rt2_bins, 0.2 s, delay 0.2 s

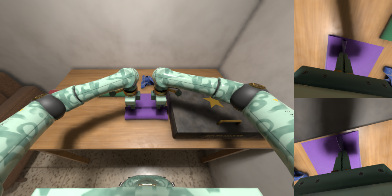R 498 -67 62, 0 -1 -100, -100 0 0, 2. L 495 79 63, 0 1 -100, 100 0 0, 2. Base. Head 0 50. Camera 168 0 529, 64 0 -77, 0 -100 0

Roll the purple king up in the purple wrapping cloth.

0 143 127 124 128 128 128 255 143 128 124 128 128 128 255 128 128 128 128 128
